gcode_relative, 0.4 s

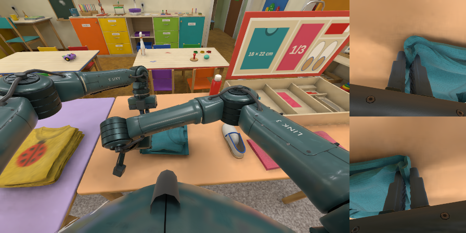R 381 108 22, 41 -6 -91, 3 100 -6, 8. L 495 103 22, -41 -5 -91, -3 -100 7, 8. Base. Head -3 45. Camera 110 -4 445, 71 -4 -71, -5 -100 0

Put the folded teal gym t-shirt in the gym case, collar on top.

T1 G91 G1 X0.7 Y-1.0 Z6.4 A-0.8 B0.2 C0.0 S6.6
T2 G91 G1 X-0.4 Y-2.0 Z7.0 A-0.5 B0.0 C0.0 S6.9
